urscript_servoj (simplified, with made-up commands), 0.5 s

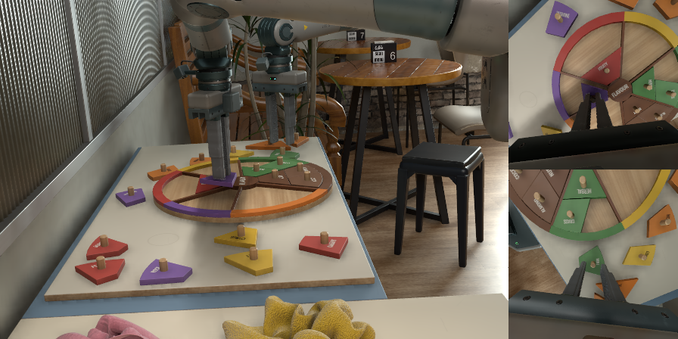R joints 87 55 -94 107 -93 84 -19, 577 -329 822, 0 0 -100, 95 -33 -1, 36. L joints 102 11 -114 89 -77 70 61, 619 -4 838, 0 0 -100, -20 -98 0, 11. Torso joints 618. Base. Camera 192 1117 1198, 29 -91 -29, -96 -29 -6
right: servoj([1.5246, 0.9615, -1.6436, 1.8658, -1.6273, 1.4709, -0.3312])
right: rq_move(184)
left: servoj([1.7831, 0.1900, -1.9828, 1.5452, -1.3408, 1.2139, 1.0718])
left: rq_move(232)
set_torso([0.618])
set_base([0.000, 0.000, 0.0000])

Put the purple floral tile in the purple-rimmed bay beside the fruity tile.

right: servoj([1.5212, 0.9597, -1.6446, 1.8662, -1.6303, 1.4678, -0.3288])
left: servoj([1.7788, 0.1924, -1.9860, 1.5477, -1.3458, 1.2094, 1.0727])
left: rq_move(254)
